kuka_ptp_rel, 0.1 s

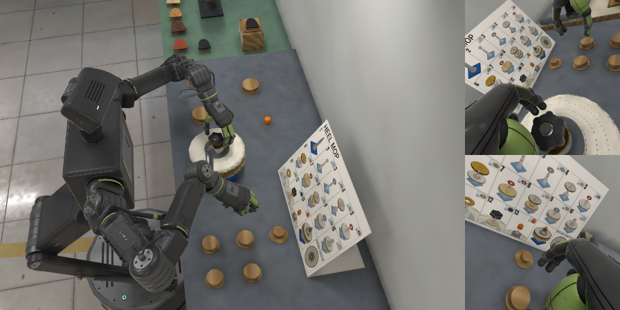R joints 131 57 -113 128 -104 82 -94, 435 -228 974, 3 1 -100, 96 -27 2, 62, tips 15 8 124, 24 85 125, 6 85 125, -10 41 66, -21 39 59. L joints 76 37 -49 118 85 -85 32, 403 49 983, -14 -17 -98, -68 73 -2, 70, tips 15 -5 124, 23 -89 126, 6 -89 126, -10 -40 65, -21 -39 59. Torso joints 299. Base. Camera 336 -920 2182, 7 59 -80, 99 -15 -2

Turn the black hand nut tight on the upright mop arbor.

R: GRIP(62.2)
L: PTP_REL {A1 0.95, A2 -0.67, A3 -0.94, A4 0.55, A5 -1.49, A6 -0.91, A7 0.37}
L: GRIP(70.6)
